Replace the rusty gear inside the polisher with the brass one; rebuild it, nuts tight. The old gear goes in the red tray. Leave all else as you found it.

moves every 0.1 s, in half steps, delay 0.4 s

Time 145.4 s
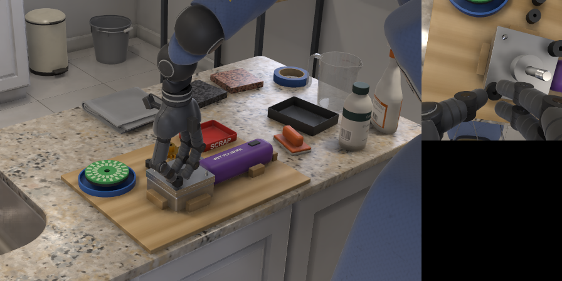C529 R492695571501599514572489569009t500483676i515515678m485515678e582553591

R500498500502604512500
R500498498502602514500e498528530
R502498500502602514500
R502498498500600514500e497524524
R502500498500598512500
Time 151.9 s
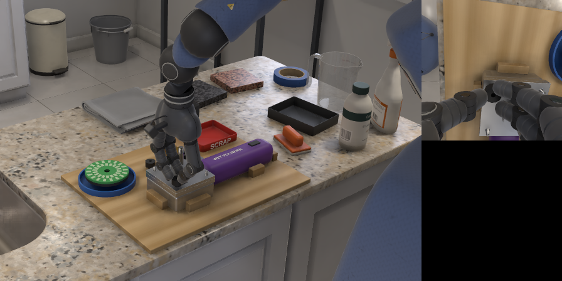C529 R493696571501599514431490571007t500483676i515510676m485516678e581540566

R499482492499528504500i500495497e516506543
R500488498501572510500i500493496e522534636
R500496500500598514500e518562682
R500498502500602514500e507560642
R501498496502602512500
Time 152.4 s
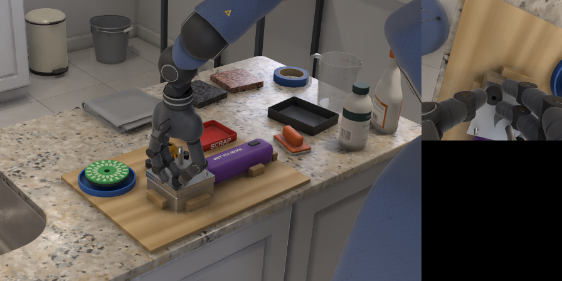C529 R493696571501599514416493553014t500483676i515523683m485516678e578535549

R497496490502602512500
R495498489502602512500
R496500497502602512500e493526535
R498500502502602512500
R498498502502602514500e498524532
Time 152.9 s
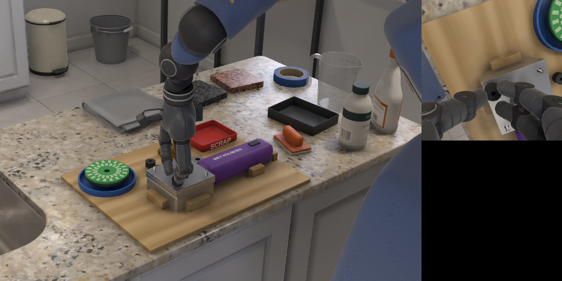C529 R492695571501599513479487597010t500483676i515516679m485516678e583546580

R498498500500600514500
R498498498502600514500e496524532
R500498500502602514500
R498498498502602514500e494524529
R500500500500602512500
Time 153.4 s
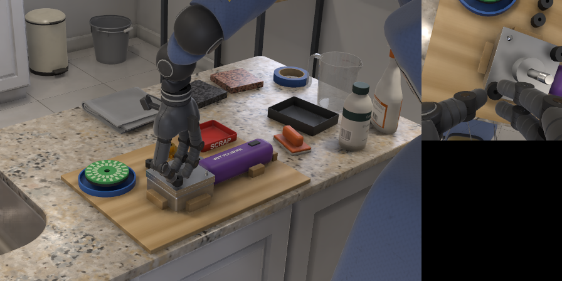C529 R492694570502599514566488574010t500483676i515516679m485516678e582552589

R500500500500600512500e494526527
R500498500502600512500
R500496498502600514500e496524526
R502498498502602514500
R502498498502600514500e496526526
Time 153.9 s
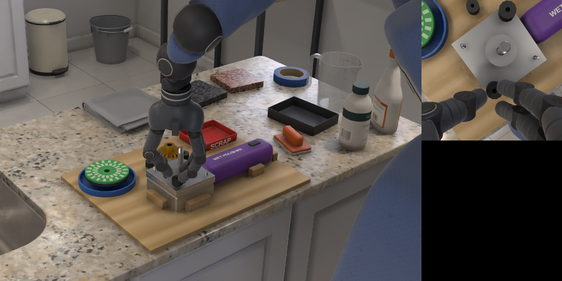C529 R491694571501599514600500492010t500483676i515516679m485516678e582558597

R502500498500596512500
R502498498500592512500e499510510
R502498498500594512500e499504504
R503498496502596512500
R503500496502600512500e497524522
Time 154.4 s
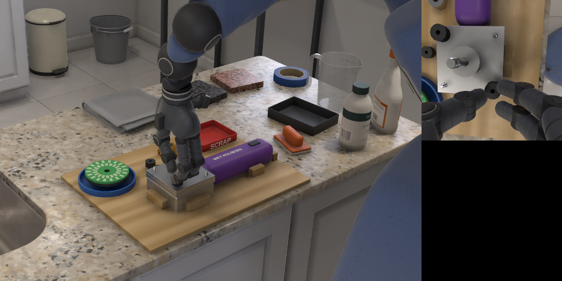C529 R492694571501599514555511417010t500483676i515516679m485516678e581564604

R502500498500600514500
R503498496500592512500e497522520
R503498496501556506500
R499496496502520502500
hold
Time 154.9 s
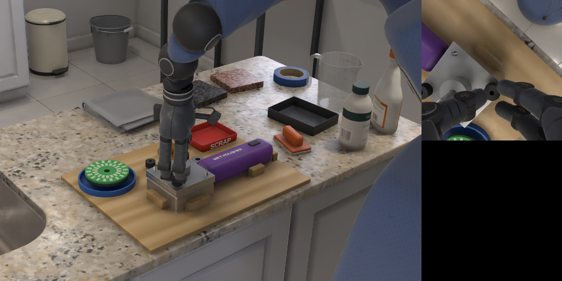C529 R492694571501599514471514405010t500483676i515516679m485516678e581568607

R501498496500500500500
hold
R500502498
R500514500
R500524500500490498500
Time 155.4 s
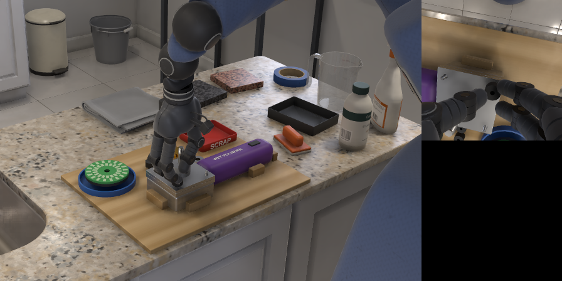C529 R492694571501599514433511427010t500483676i515516679m485516678e581570610

R500518500499456494500
R498504498499420490500e501488490
R498502498500404488500t500500501
R496502497500400486500e500480482
R496504497498398486500
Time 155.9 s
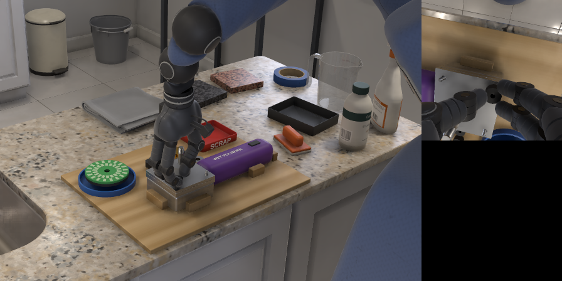C529 R493697572502599514435512425010t500483676i515516679m485516678e580572611

R496504497498398486500e500482482
R497500495498402488500
R497490494499434492500t500501501
R497480492i500499499
R499480494500494500500
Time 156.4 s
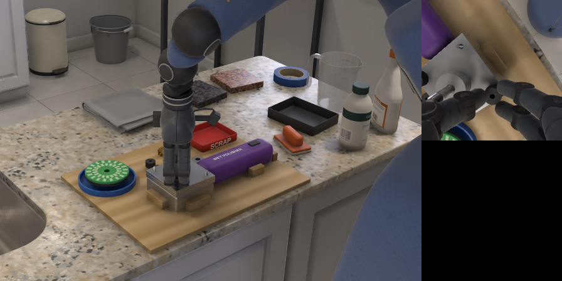C529 R492697572502599514510514401011t500482677i515516679m485516678e580567606

Rt500500499
hold
hold
R500498500492500501500t500497500i500503500m500503500
R500498502486500502500t500493500i500508500m500507500
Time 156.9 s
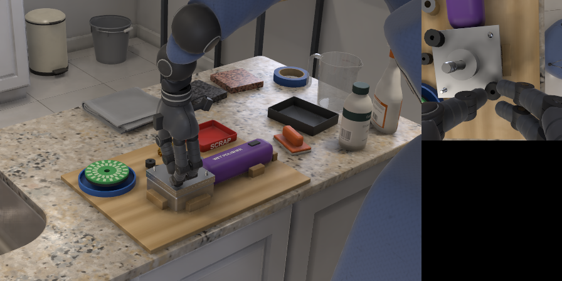C529 R492695571501599514554511417010t500483677i515515678m485516678e582563602

R501502508482500502500e528524544
R501506506482500502500
R500510502
R499514496
R499516494500500500500
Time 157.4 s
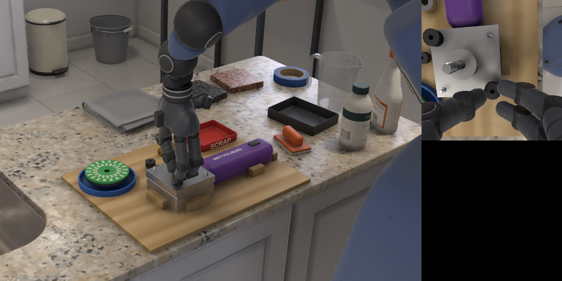C529 R492694572501600509554507416014t500481677i515517678m485518678e584565606

R501516496
hold
R500502498
hold
hold
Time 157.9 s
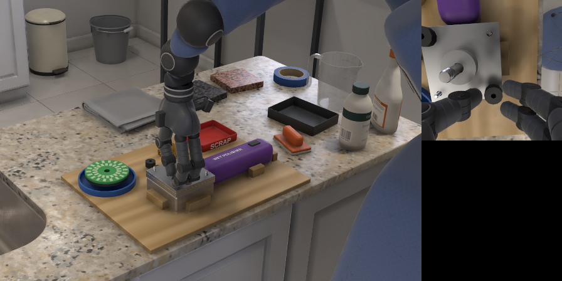C529 R492698572500600500554500416024t500476677i515523678m485522678e586569612

R499498496500498500500t500505500i500496500m500494500
R500498498500496500500
R500498498500496500500t500505500i500496500
R500496498500496500500t500499500i500496500m500494499
R501498496500496500500t500499500i500496501m500494500
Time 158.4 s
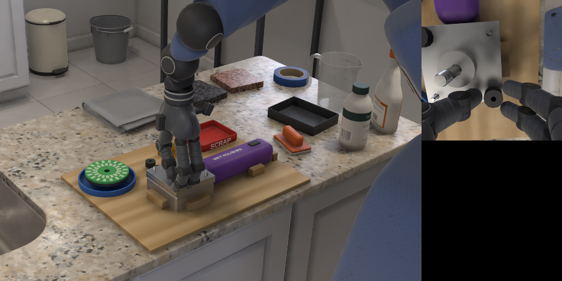C529 R492699573500600500554500416024t500476677i515523678m485522678e586570613

R501498496500488500500i500496501m500499500
R499498496500458500500i500495500e499490490
R497498495500424500500t500504498i500498498m500497498
R497498495502404500500t500508497i500496497m500493497
R497498495502400502500t500511496i500493497m500491497e499476476
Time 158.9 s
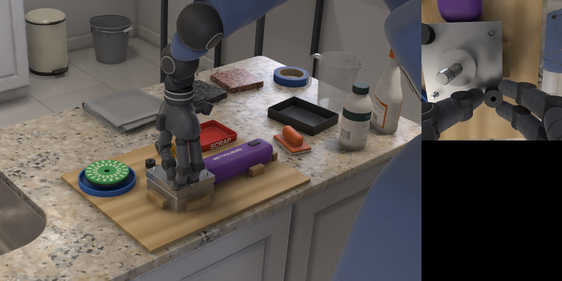C529 R492699572500600500558500419015t500478677i515518678m485516679e586570613

R499496494500400502500i500492497
R499496494500402500500t500508497e500476474
R499498494500402500500i500491497
R499496494500408502500e500476474
R499492494500440502500
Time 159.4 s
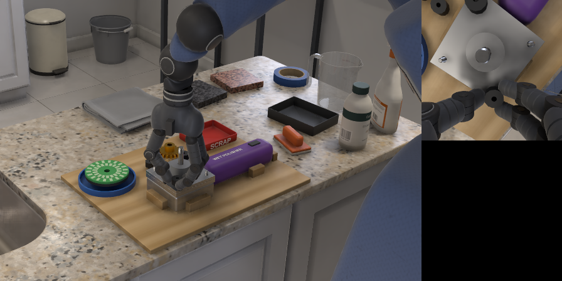C529 R492700572500600500597500478012t500481676i515517678m485515678e586565608

R499490496
R499490496
hold
hold
R499496496t500506498i500493497m500494497
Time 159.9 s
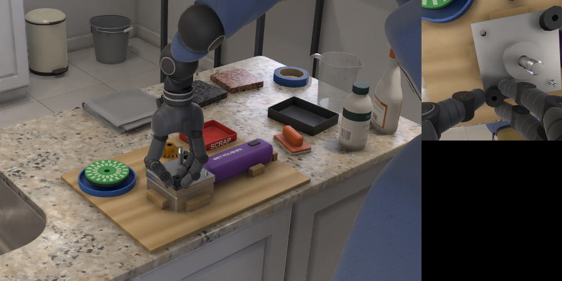C529 R492699572500600500589500546012t500481676i515518678m485515678e586558601

R499498496500504500500t500502499i500498499m500498499
R499498496500508500500t500499500i500501500m500501500
R499498496500516500500t500497500i500502500m500502500
R498498498500546500500t500496500i500503500m500503500
R500498500500580500500t500496500i500503500m500503500
R500498500500598500500t500499500i500503500e500530530
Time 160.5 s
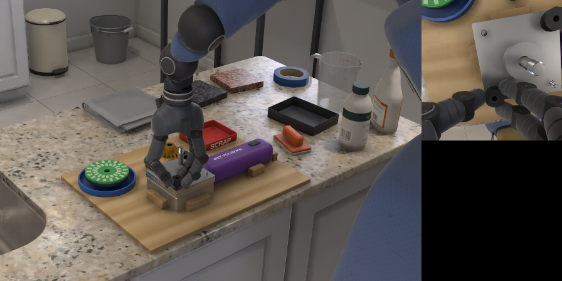C529 R492699572500600500589500546013t500481676i515518678m485516678e586558601

R500498500500600498500
R500498498500598498500m500502500
R502500500500598498500t500500501m500503499e498528528
R502498500500600500500t500499501
R502498498500592500500
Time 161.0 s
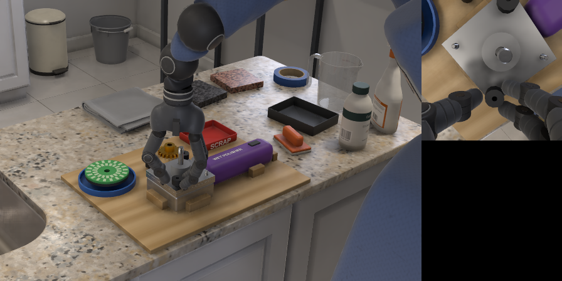C529 R491699572500600500599500489021t500477676i515522679m485520679e586563606

R502498498500560500500t500499500i500499499m500501500e498516514
hold
hold
hold
R498498498500498498500t500504500i500497500m500496500
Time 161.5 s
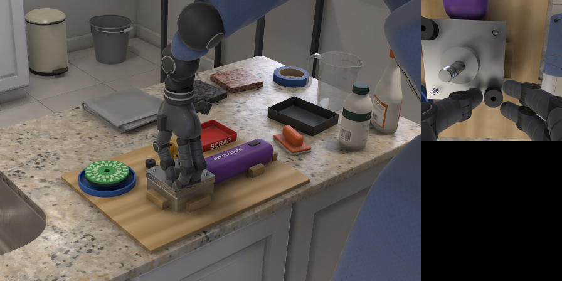C529 R492699573500600499558500418023t500477677i515523679m485523678e587570613

R498498498502496498500t500505500i500496500
R498498498502494500500t500505500m500495500
R501496496500494500500t500502500i500496500m500495500
R501496496500496500500t500499500i500501500m500495500
R501498496500490500500i500501500m500495500
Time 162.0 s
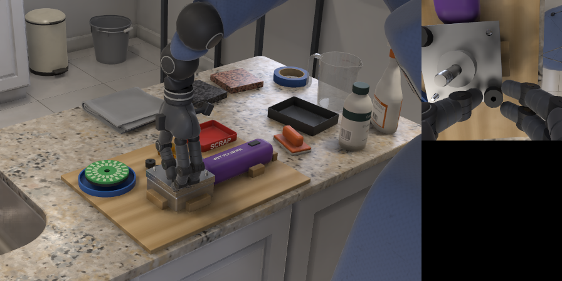C529 R492699573500600500555499416021t500478677i515521678m485521678e586570613

R499498496500456500500t500505498i500498499m500499499
R499498496500422500500t500509497i500495498m500497498
R499498496500404500500m500498498e499478476
R499498496502402500500i500494499m500497499
R499496494502400502500t500507497i500493498
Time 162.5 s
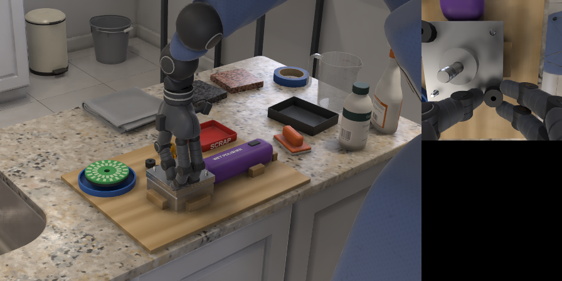C529 R492699572500600500562500421017t500478677i515520678m485516678e586569612

R501496494500402502500t500508497i500492498m500495498e501476476
R501498496500402500500t500509497i500491497m500494498
R501496494500408500500
R499494496500440500500
R500492498
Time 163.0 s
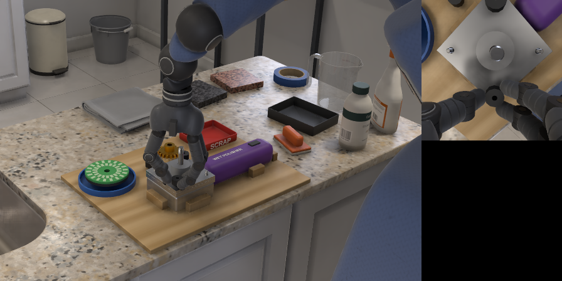C529 R491699572500600500600500496013t500482676i515520678m485516678e586564606

R498492498500496500500
hold
hold
hold
R501476496e511488493
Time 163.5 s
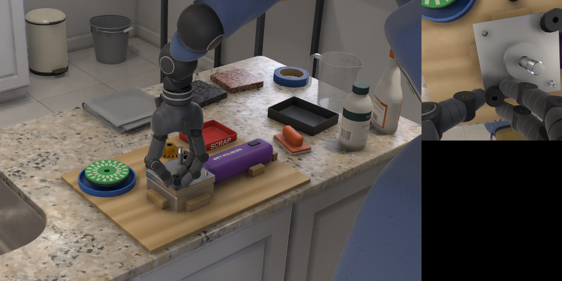C529 R492699572501600500588499547012t500482676i515519678m485516677e586559601

R501452496e520478487
R500434498e528472484
R495432505500496500500e526474483
R484436532500494500500
R470450558500492500500
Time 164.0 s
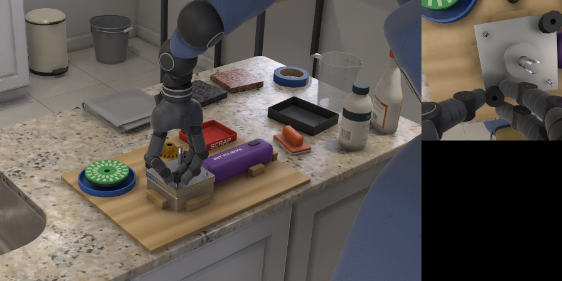C529 R491696572501600500588499547012t500482676i515519678m485516677e587558600

R459472581500492500500
R453496593500490500500e472514500
R453518594502490500500e461534521
R455532591502492500500e458552541
R460548585502492500500e456570555
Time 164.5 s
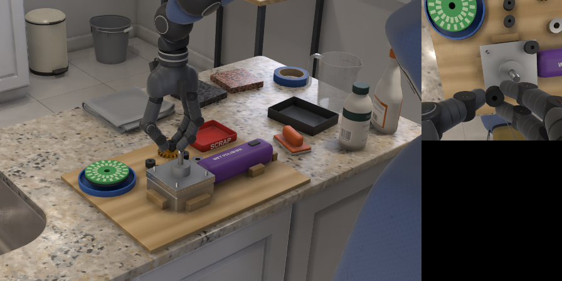C529 R487680580500600500586500551012t500482676i515519678m485516677e592552596

R463558580502492500500e456574553
R464560574502492500500e458578553
R467558566502492500500e461576549
R473556553504492503500
R478556541504494503500e473558533
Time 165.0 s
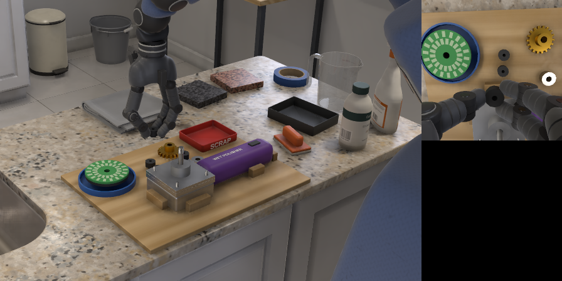C529 R477686602501600499582500557012t500482676i515519678m485516677e584561603

R489552525502496500500e479562537
R494552511502496500500e483556534
R498546502e487538520
R501536496
R501524494
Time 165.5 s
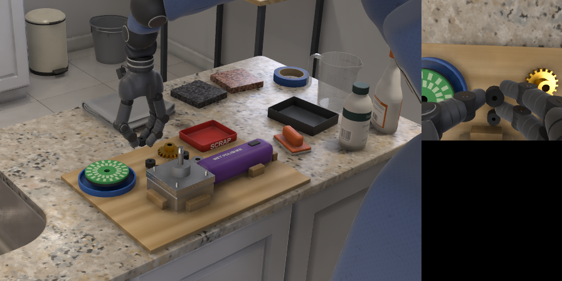C529 R469702619500600500578500563012t500482676i515519678m485516677e575578613

R501516496
hold
hold
R498500498
hold
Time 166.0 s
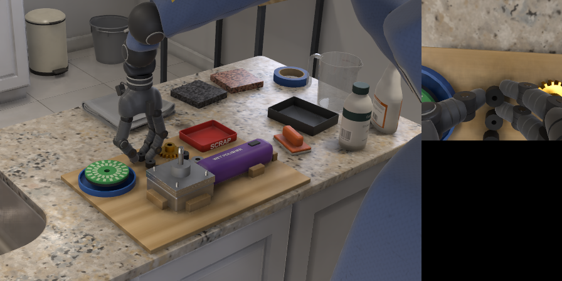C529 R468714621500600500577499564012t500482676i515519678m485516677e573587618

Rt500506498i500493498m500496499
R500498498500498500500t500502499i500498499m500499499
Rt500499500i500501500m500501500
R500498498500498500500t500498500i500502500m500502500
R498494498t500497500i500503500m500504500
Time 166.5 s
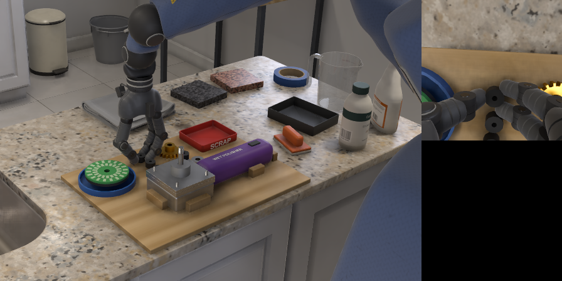C529 R468714621500600500577500564012t500482676i515519678m485516677e572587619

R498486498t500496500i500504500m500505500
R501476496t500495500i500505500m500507500
R501464496i500502500m500505500
R501460496
R501472496
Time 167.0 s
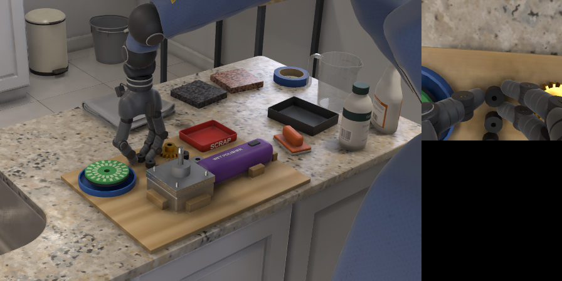C529 R468714621500600500576500565018t500479676i515522678m485519677e572587618

hold
hold
R498498498
R501496496500506500500t500504500i500496500m500497500
R507488493500542500500t500505500i500495500m500491500e507524521
